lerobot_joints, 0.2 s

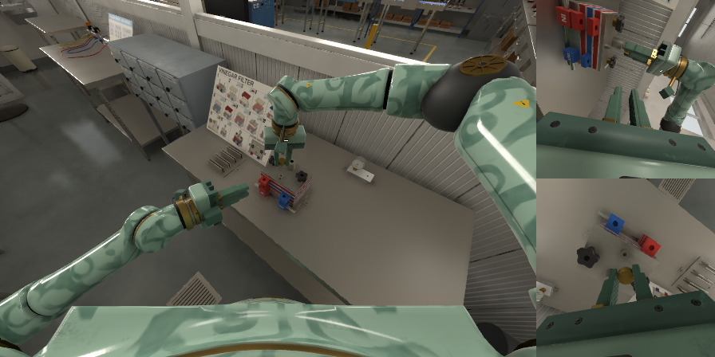R joints 100 10 -112 75 -102 85 -147, 512 -44 173, -1 0 -100, -6 100 0, 23. L joints 6 46 -36 134 -147 25 -93, 374 64 212, 56 -81 -18, 18 -9 98, 13. Torso joints 412. Base. Head 0 52. Camera 118 1 592, 61 0 -79, 0 -100 0
{"right_j1.pos": 100.5, "right_j2.pos": 10.3, "right_j3.pos": -112.4, "right_j4.pos": 74.8, "right_j5.pos": -102.1, "right_j6.pos": 85.3, "right_j7.pos": -147.1, "right_grip.pos": 21, "left_j1.pos": 6.1, "left_j2.pos": 46.3, "left_j3.pos": -36.5, "left_j4.pos": 134.5, "left_j5.pos": -146.8, "left_j6.pos": 25.4, "left_j7.pos": -92.5, "left_grip.pos": 12, "t1.pos": 412.4, "forward.pos": 0.0, "left.pos": 0.0, "turn_left.pos": 0.0, "pan.pos": -0.1, "tilt.pos": 52.1}

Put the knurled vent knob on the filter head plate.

{"right_j1.pos": 99.1, "right_j2.pos": 9.8, "right_j3.pos": -112.9, "right_j4.pos": 74.4, "right_j5.pos": -102.9, "right_j6.pos": 83.8, "right_j7.pos": -147.7, "right_grip.pos": 0, "left_j1.pos": 6.1, "left_j2.pos": 46.3, "left_j3.pos": -36.5, "left_j4.pos": 134.4, "left_j5.pos": -146.7, "left_j6.pos": 25.3, "left_j7.pos": -92.6, "left_grip.pos": 12, "t1.pos": 412.4, "forward.pos": 0.0, "left.pos": 0.0, "turn_left.pos": 0.0, "pan.pos": 0.0, "tilt.pos": 52.1}
